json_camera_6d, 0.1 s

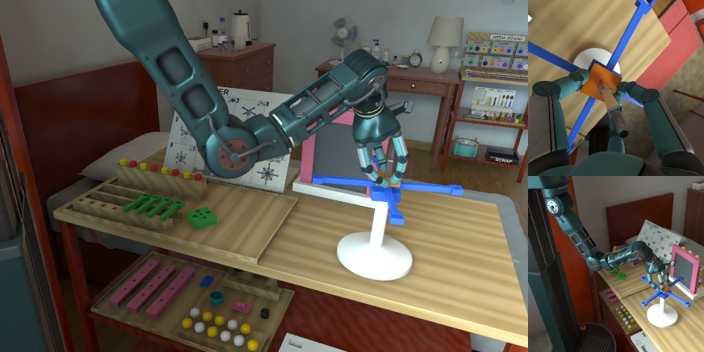R 257 3 832, 35 89 31, -10 37 -93, 33, tips 0 -53 154, 9 5 154, -10 6 154. Base. Camera 1340, 3 -91 -42
{"arm": {"position": [0.257, 0.003, 0.832], "rotation": [0.933, -0.288, -0.217, -0.103, 0.365, -0.925], "gripper": 0.033, "thumb": [0.000, -0.053, 0.154], "index": [0.009, 0.005, 0.154], "middle": [-0.010, 0.006, 0.154]}, "base": [0.000, 0.000, 0.000]}

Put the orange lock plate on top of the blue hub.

{"arm": {"position": [0.257, 0.005, 0.833], "rotation": [0.935, -0.283, -0.214, -0.102, 0.362, -0.926], "gripper": 0.019, "thumb": [0.000, -0.035, 0.152], "index": [0.001, 0.001, 0.150], "middle": [-0.006, 0.004, 0.152]}, "base": [0.000, 0.000, 0.000]}
